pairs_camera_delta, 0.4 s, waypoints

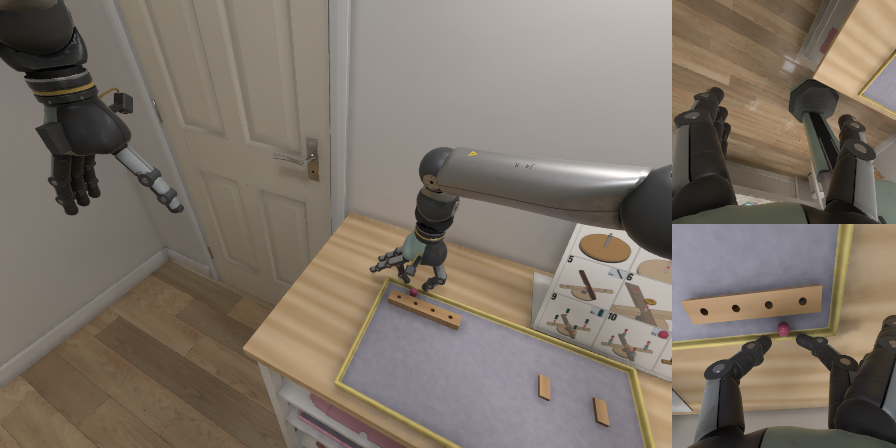R 192 137 712, 0 77 63, -87 -31 37, 28, tips 0 -24 145, 23 103 129, 0 22 147, -23 100 132. L -316 -36 449, 0 77 64, 99 7 -9, 126, tips 0 76 145, 23 -74 147, 0 -74 147, -23 -74 147. Base. Camera 613, 0 -77 -64

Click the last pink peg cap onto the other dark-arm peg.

R: position x=+0 y=+20 z=+17 grip=+1 thumb thumb_x=+0 thumb_y=-1 thumb_z=+0 index index_x=+0 index_y=+0 index_z=+0 middle middle_x=+0 middle_y=+1 middle_z=+0 ring ring_x=+0 ring_y=+4 ring_z=-4 | L: position x=+0 y=+0 z=+0 | base forward=+0 left=+0 turn_left=+0.0
